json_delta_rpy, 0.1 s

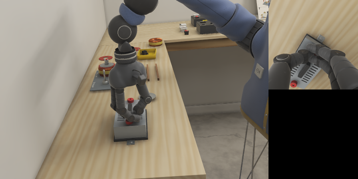R 673 147 69, 0 0 -100, 94 33 -1, 0, tips 0 -8 172, 15 -9 170, -15 -4 169. Camera 746 914 494, -10 -91 -40, -98 15 -9

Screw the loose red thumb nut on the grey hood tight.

{"arm": {"position": {"x": 0.0, "y": -0.1, "z": 0.0}}}
